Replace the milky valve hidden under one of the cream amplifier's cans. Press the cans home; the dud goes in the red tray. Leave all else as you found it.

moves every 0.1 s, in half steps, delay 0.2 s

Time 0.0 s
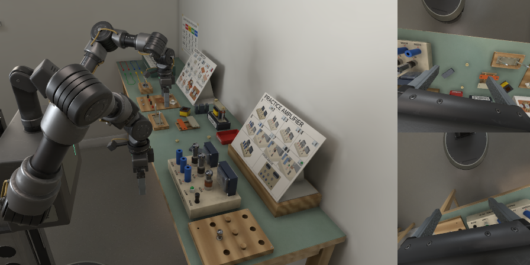C532 R458674450500600500478500598110e442571395 L465658577500600500478500598110e402587583

hold
R500496500 L500496500
R500488500e500488500 L500488500e500488500
R500478500e500476500 L500478500e500476500
R500466500e502464502 L500466500e500464502
R498456500e500458500 L498456500e500458500
R500446500e496454496 L500446498e500452496
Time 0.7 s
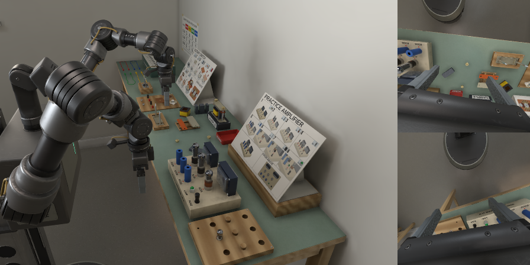C532 R458671450500600500478500598110e442566395 L465655577500600500478500598110e402582582

R500444500e494452496 L500444498e500450494
R500450498e498454498 L500450500e500452496
R498456498e500456500 L500454500e500454500
R500458500e500456500 L500456500e500456500
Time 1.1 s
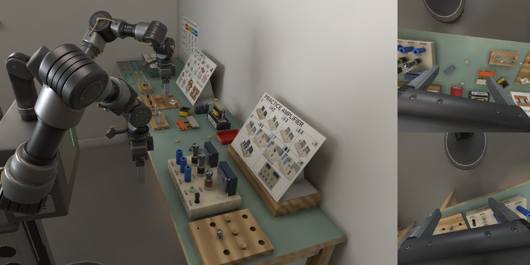C532 R458660450500600500478500598110e441557394 L465644577500600500478500598110e402572581

R500456502e500456500 L500456500e500456500
R500458500e500458502 L498458500e500458502
R500456500e500456500 L498456500e500456500
R500458498e502456500 L500458500e500458502
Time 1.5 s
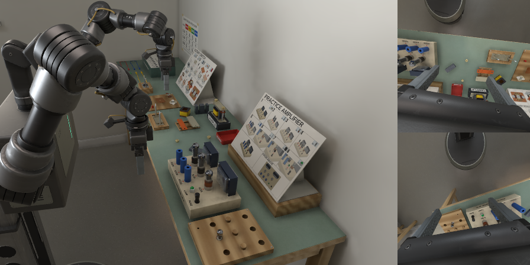C532 R458651450500600500478500598110e441548395 L465635577500600500478500598110e402564581

R500456500e502456500 L500456500e500456500
R500458500e500456500 L500458500e500456500
R500456500e500456500 L500456500e500456500
R498454500e500454500 L500454498e500456500
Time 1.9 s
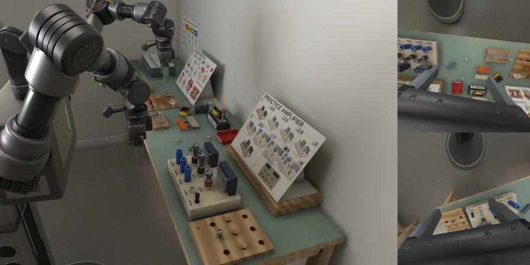C532 R458642450500600500478500598110e441539395 L465626577500600500478500598110e402555582

R498454500e500454500 L500454498e500456500
R500458498e500456500 L500456500e500456500
R500458498e500456500 L500456500e500456500
R500458500e502456500 L500458500e500456502
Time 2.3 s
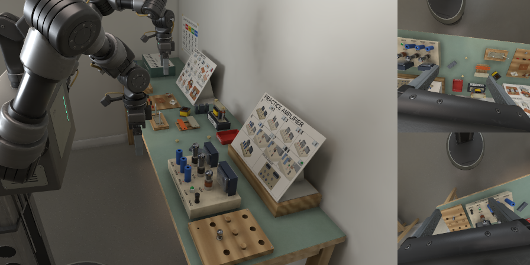C532 R458633450500600500478500598110e441530395 L465617577500600500478500598110e402546582

R500460500e504456504 L500462500e500458506
R500474500e508464506 L498474500e500468508
R500486500e506480504 L500484500e500482504
hold
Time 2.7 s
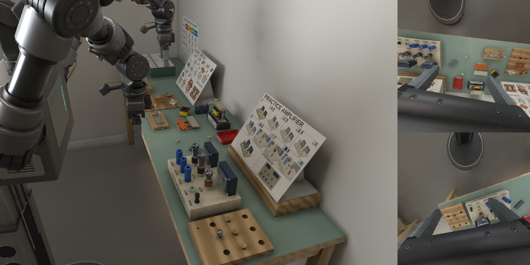C532 R458625450500600500478500598110e442521395 L465609577500600500478500598110e402537582

hold
hold
hold
hold
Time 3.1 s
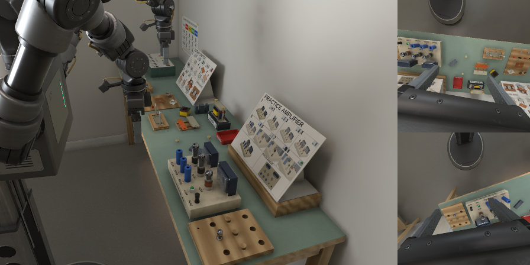C532 R458624450500600500478500598110e442521395 L465608577500600500478500598110e403537583

B500500501
B500500507
L500500500 B500500519
L498500502 B500500533
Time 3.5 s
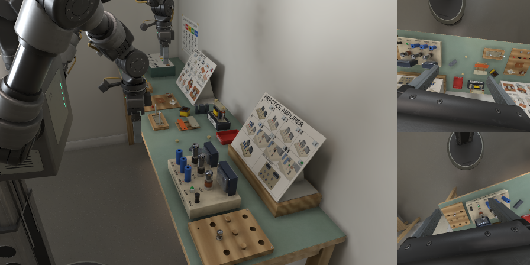C532 R458624450500600500478500597110e443521396 L465608577500600500478500598110e402537583

R498498504 B500500546
R496498506 L494500506 B500500557
B500500566
B500500572
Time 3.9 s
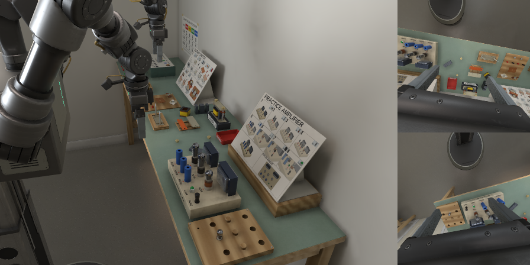C532 R459624460500600500468500595110e450521406 L452608588500600500468500595110e386537587

B500500575
R500500500 L498498498 B500500577
B500500576
B500500570
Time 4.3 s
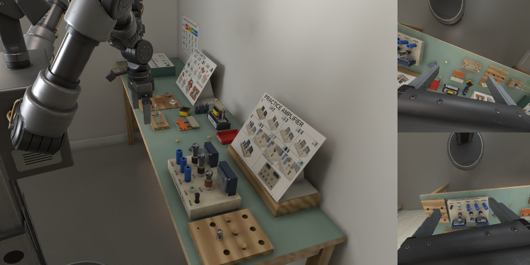C532 R455624481500600500448500585110e459521427 L421608604500600500448500586110e356537589

L500500500 B500500565
R500498498 B500500555
B500500544
L504498496 B500500532
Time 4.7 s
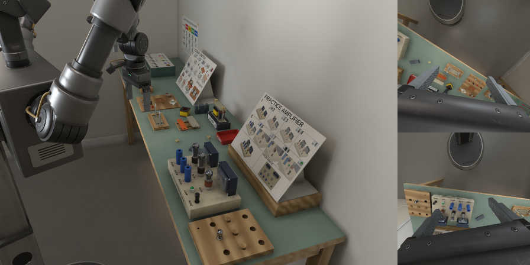C532 R448624500500600500432500573110e463521447 L390608614500600500432500573110e331537586

R504500496 B500500518
L506498498 B502500507
R504500496 B511500501
L506500500 B526500499
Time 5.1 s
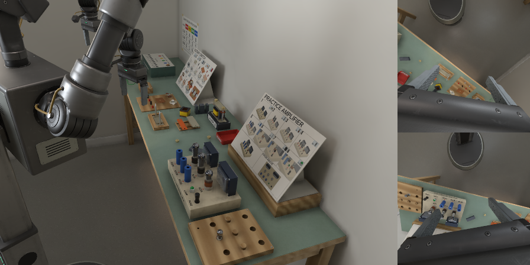C532 R445624507500600500426500567110e464521453 L377608615500600500426500567110e323537583

B541500499
B551500500
R510506514 B557500500
B558500500
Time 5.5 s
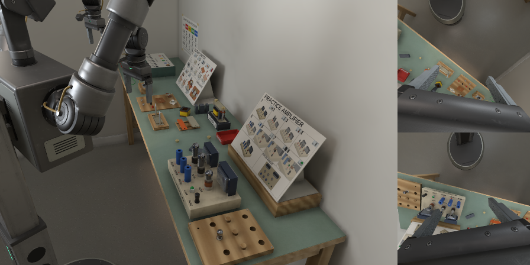C532 R453624515500600501426500567110e474521464 L385607623501600501426500567110e334537595

B556500500
B547500500
B536500500
B521500500
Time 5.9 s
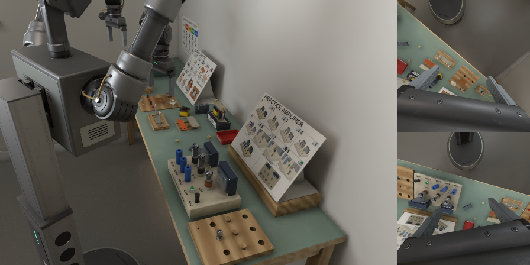C532 R470625535500600500426500567110e490521482 L403608643500600500426500567110e350537612

B508500499
B500500492
B499500480
B500500466
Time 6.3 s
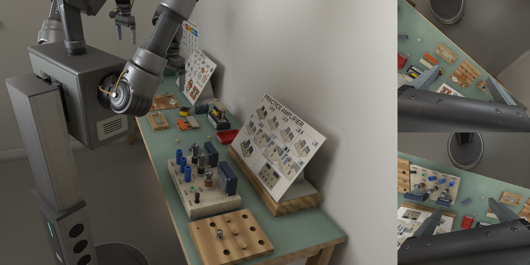C532 R476625541500600499426500567110e493521485 L409609649500600500426500567110e354537617

R508502498 L508500500 B500500455
L514504502 B500500445
B500500437
B500500431
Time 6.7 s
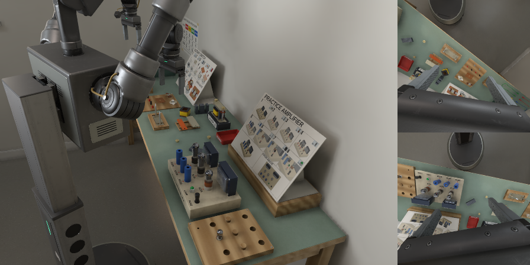C532 R479624530500600500434500575110e492521472 L424608645500600500434500575110e370537620

B500500426
L496496496 B500500422
R500500498 B500500421
B500500420
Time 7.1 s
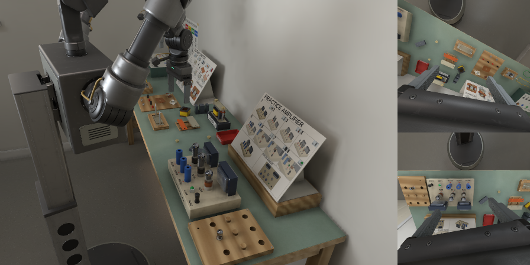C532 R486624511500600500451500587110e486521451 L456608635500600500451500587110e399537622

B500500425
B500500429
B500500435
B500500443
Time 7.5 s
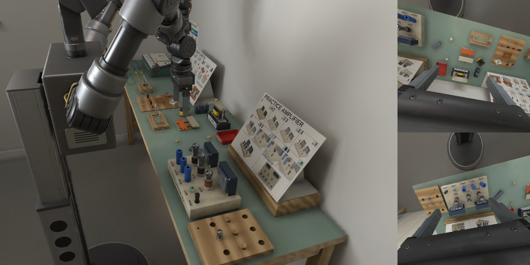C532 R489624489500600500472500596110e474521431 L488608616500600500472500596110e428537617

R498498502 B500500453
B500500465
L500502504 B500500476
R500500504 L498500506 B500500489
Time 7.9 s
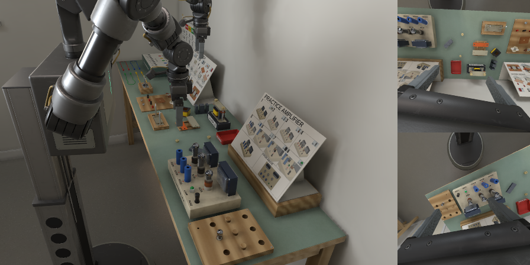C532 R487624473500600500488500599110e465521419 L507608599500600500488500599110e446537610

L496500506
hold
hold
R500500500
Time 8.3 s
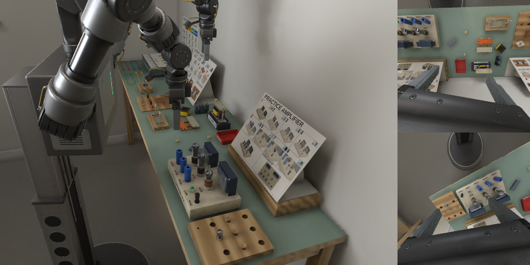C532 R486624470500600500491500600110e463521418 L510608596500600500491500600110e448537609

hold
hold
hold
hold
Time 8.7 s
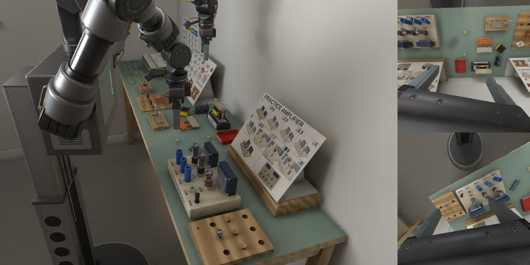C532 R486624471500600500491500600110e463521418 L510608596500600500491500600110e448537609

hold
L498500504
L492502508498498500500
L484502516496494502500
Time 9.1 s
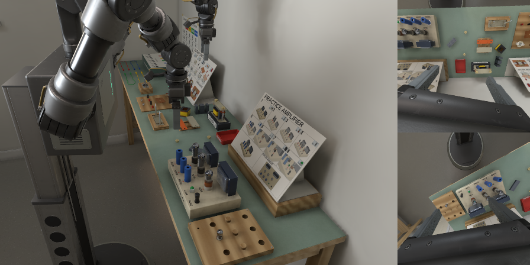C532 R486624471500600500491500600110e463521418 L510608596500600500491500600110e448537609

L473504525496492502500e476500520
L463506533494490504500e465498525
L453512539492486504500e457502533
L447516541488484506500e451508541
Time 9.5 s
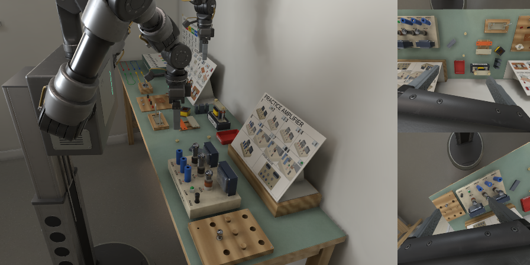C532 R486624471500600500491500600110e463521418 L506609600499600498487502599110e443537613

L439522543486484506500e445514545
L429528543482482508500e439520551
L421534538480482510500e433526555
L413540530476480512500e429534557
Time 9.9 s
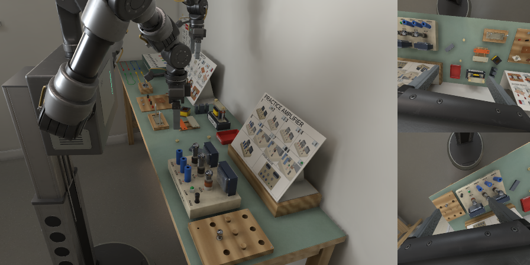C532 R486624471500600500491500600110e463521418 L495612608496599488476510597110e432540623

L410548522472482511500e423544558
L410554512470482511500e421554556
L416556502470484509500e423560552
L426556494472484507500e429566549
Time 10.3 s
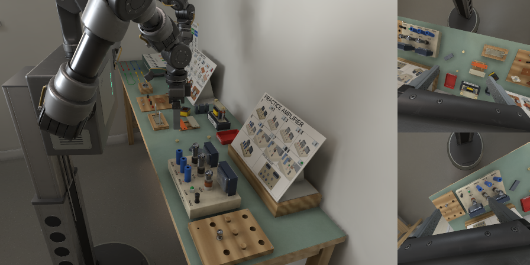C532 R486624471500600500491500600110e463521418 L477621614492595470462525589110e416549634

L438554491472486505500e435570545
L450552489476488502500e441574539
L464552487480490500500e449576533
L476552486482492498500e459578529
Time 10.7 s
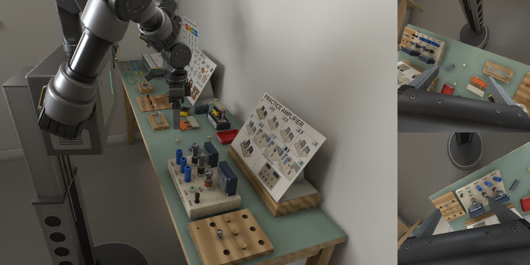C532 R486624471500600500491500600110e464521418 L463633613493586450452541578110e402563644

L486550482484494496500
L494550478486496494500e476580522
L503550468488498494500e490582518
L509548458488502496500e506584516
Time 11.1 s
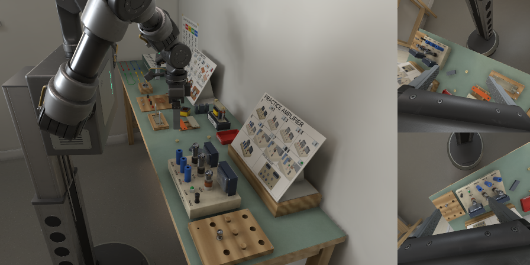C532 R486624471500600500491500600110e463521418 L458643610498580439449551569110e395579649

L515546450488506496500e520580512
L521544442488508494500e528580509
L525538437490512494500
L527532431494516494500
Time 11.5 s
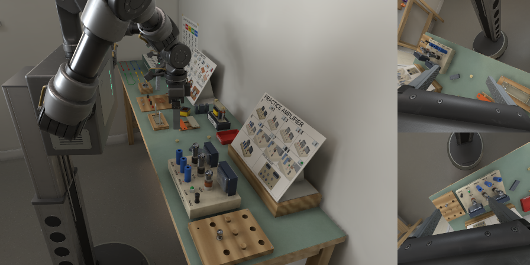C532 R486624471500600500491500600110e463521418 L460653601500574433452559565110e398596652

L529528429496518494500e564556499
L532520427498520492500e568540493
L531514429502522492500e576526490
L527510431506524492500e582520486
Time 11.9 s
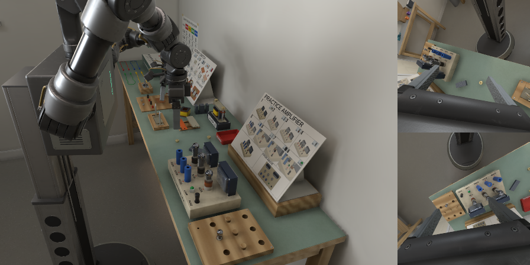C532 R486624471500600500491500600110e463521418 L466660587495571430462564567110e410608651

L527506437508524490500e582506484
L525502441510524490500e580492480
L521500448514524490500e582482478
L519498454516524490500e581474474
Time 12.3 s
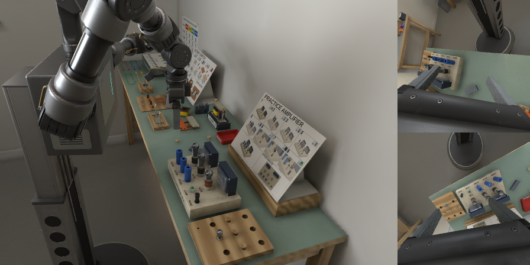C532 R486624471500600500491500600110e463521418 L472662574488575434478563575110e427610648

L519496464518522488500e575464476
L519494472522520488500e571452471
L516494482524520488500e565446469
L516492490524518488500e555440471
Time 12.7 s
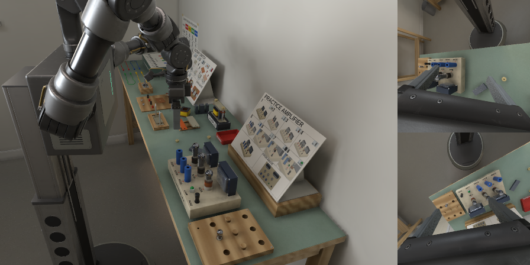C532 R486624471500600500491500600110e464521418 L476661565484583446496554584110e443602643

L518490496524516486500e547436469
L516488502524514486500e539434467
L516488508524514488500e535436467
L516486512524512488500e529438467
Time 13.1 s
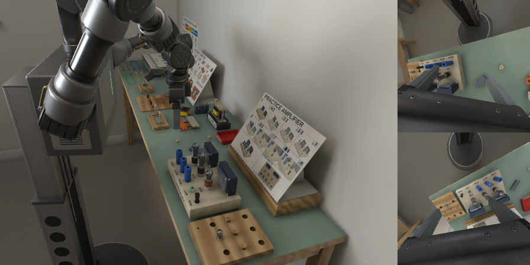C532 R486624471500600500491500600110e463521418 L480660563486592464511538592110e453590636

L516486516524510488500e523438468
L514484518522508488500e515442472
L514484518520506490500e513448472
L512484518518504490500e509452474
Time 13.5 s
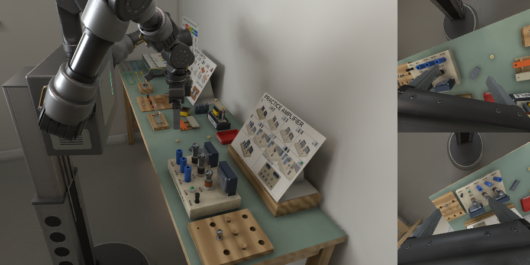C532 R486624471500600500491500600110e463521418 L483657566491598481521521596110e458577630

L512486518516504492500e504456478
L510486518514502492500e502462480
L508486516512502494500e500466482
L506490512510502496500
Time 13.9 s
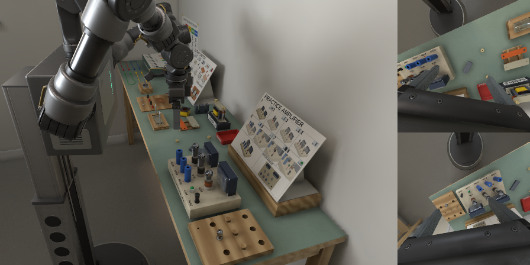C532 R486624471500600500491500600110e463521418 L485654570497600493525507597110e459569626

L504494508506502496500
L504496504504500498500
hold
hold
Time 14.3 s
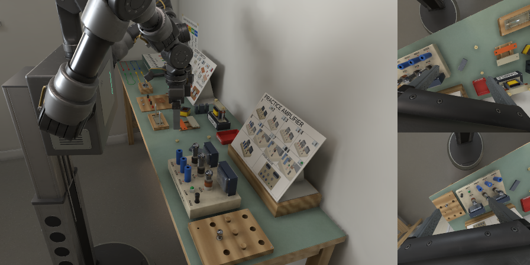C532 R486624471500600500491500600110e463521418 L487652572500600499526501597110e459565624

hold
R500508506500522500460e522514496
R502516512500548500460e536522501
R504526518500576500460e538524513
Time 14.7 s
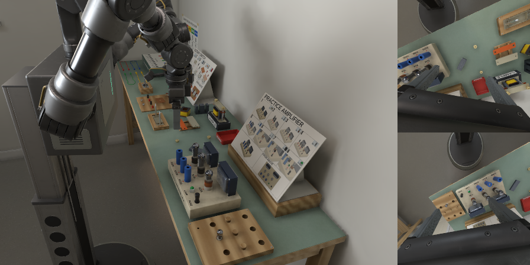C532 R486624471500600500492500600110e465522418 L487652572500600500525500597110e460565624

R504532524500596500460e531520527
R503536528500606500460e531520535
R501536530500608500469e531520535 L498498502
R501536528500610500500e529522535
